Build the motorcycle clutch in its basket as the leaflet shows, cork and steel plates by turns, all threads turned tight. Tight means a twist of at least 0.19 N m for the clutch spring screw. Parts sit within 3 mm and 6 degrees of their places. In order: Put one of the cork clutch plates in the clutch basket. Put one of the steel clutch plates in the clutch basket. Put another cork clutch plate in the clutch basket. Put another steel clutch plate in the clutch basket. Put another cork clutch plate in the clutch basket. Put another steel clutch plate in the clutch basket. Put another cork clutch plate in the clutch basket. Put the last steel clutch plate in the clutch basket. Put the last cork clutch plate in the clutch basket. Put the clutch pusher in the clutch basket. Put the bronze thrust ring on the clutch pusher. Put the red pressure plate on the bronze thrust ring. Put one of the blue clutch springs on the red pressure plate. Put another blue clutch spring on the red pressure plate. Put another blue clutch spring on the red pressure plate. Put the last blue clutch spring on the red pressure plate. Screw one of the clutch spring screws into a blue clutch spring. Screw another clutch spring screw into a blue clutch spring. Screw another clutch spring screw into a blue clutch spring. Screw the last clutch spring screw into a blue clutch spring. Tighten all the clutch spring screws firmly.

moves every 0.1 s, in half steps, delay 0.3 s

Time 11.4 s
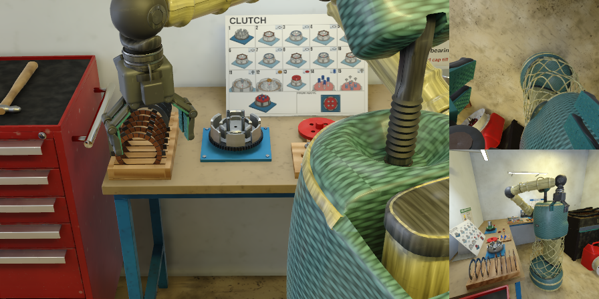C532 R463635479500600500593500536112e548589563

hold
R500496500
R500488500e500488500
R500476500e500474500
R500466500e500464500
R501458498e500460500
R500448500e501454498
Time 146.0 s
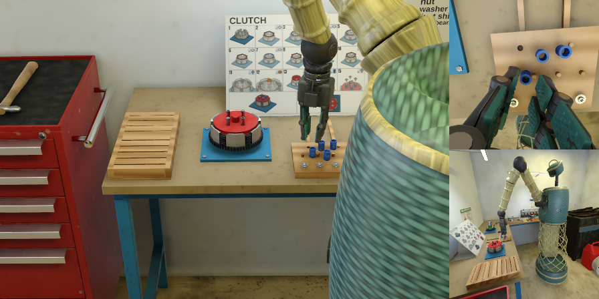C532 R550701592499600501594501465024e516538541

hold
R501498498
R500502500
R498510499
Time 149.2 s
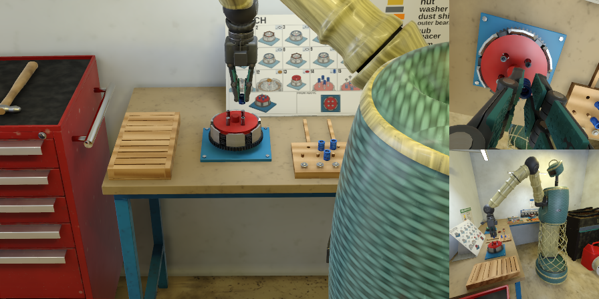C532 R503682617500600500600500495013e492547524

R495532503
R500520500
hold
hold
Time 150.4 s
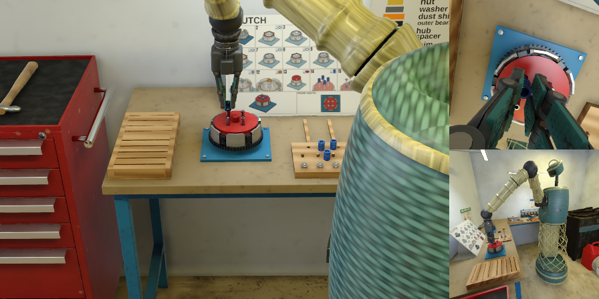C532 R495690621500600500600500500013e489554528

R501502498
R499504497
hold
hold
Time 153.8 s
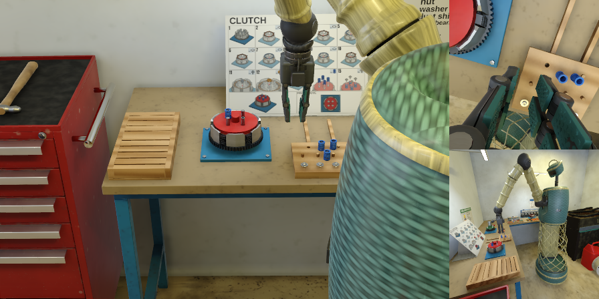C532 R541689598500600500600500499025e512533533

R544560477e562518561
R523558489e546528553
R508544496e527524539
R499522497e510514520
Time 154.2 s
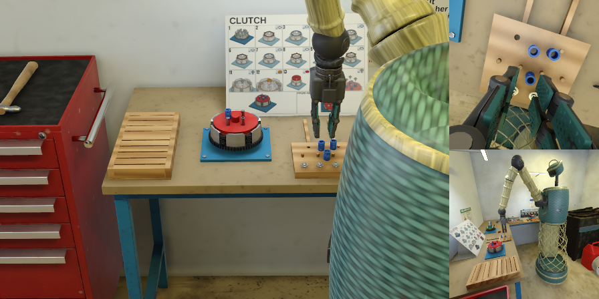C532 R557697589500600500600500499025e529530543

Re502504507
hold
hold
R500510500
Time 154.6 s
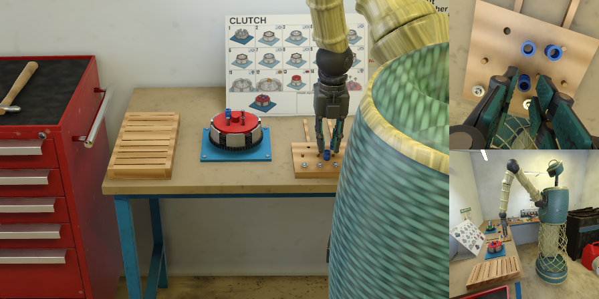C532 R559705589500600500600500499025e536535552

R500518500
R500520500
R501518498
hold
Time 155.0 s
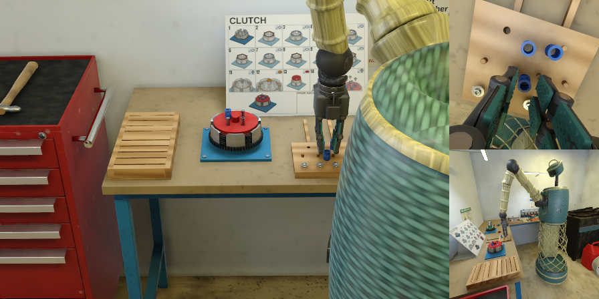C532 R559707589500600500600500499025e537535553

hold
R499498497
R499500497500500500475
R500500500
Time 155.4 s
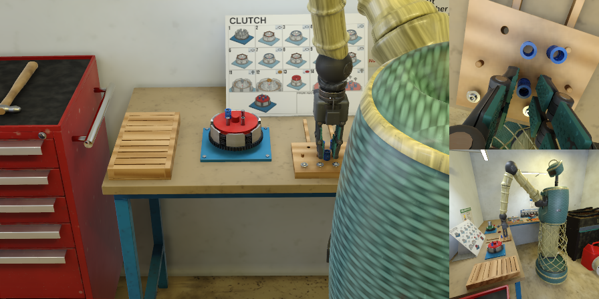C532 R559710589500600500600500499025e539538556

hold
hold
R501484498
R501458498
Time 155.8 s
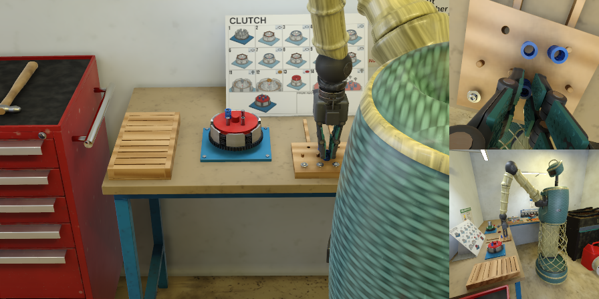C532 R559710589500600500600500499012e539538556

R491434503e454464441
R475418511e430466424
R459414522500500500500e416474417
R445418532e417484420
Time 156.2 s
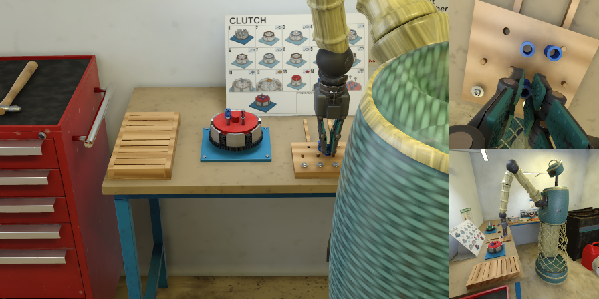C532 R559704589500600500600500499012e537535553

R434436541e423500434
R421456547e429516453
R413478553e435530472
R408492556e444538485
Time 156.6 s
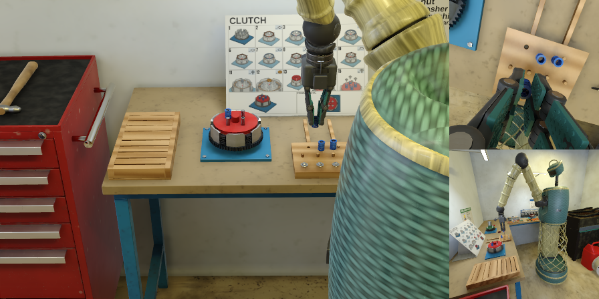C532 R549686595500600500600500499012e521529535

R408498556e449540494
R408500556e454542497
R410500554e462542500
R416500550e468540502
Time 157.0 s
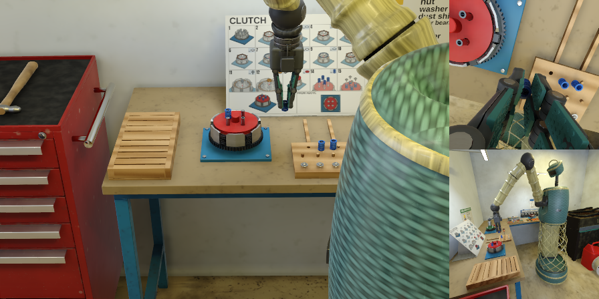C532 R530681606500600499600500499012e506535528

R432506541e475534506
R453518528
R473528516
R490534505
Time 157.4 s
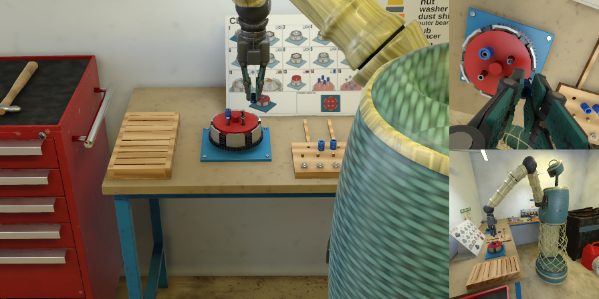C532 R510682618500600499600500499012e496545527

R498526499
R501512498
hold
hold
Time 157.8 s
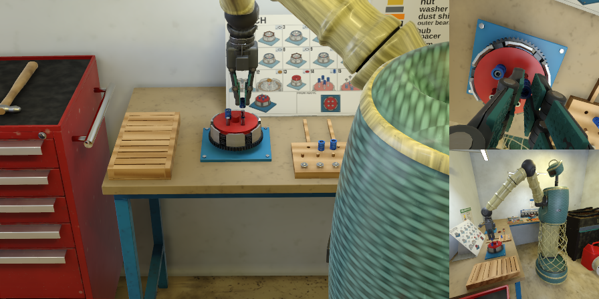C532 R505688621500600500600500499012e493551530

hold
R503500499
R503502499
R501504498
hold
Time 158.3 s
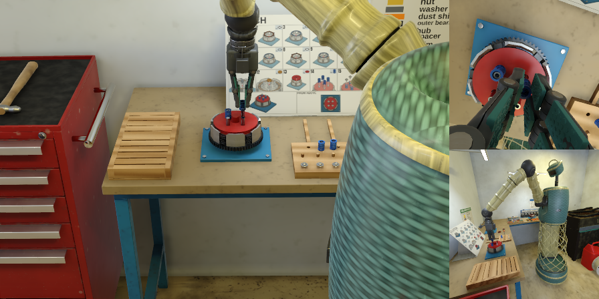C532 R505689621500600500600500499012e493551531

R501502498
R501504498
R500504500
R500504500
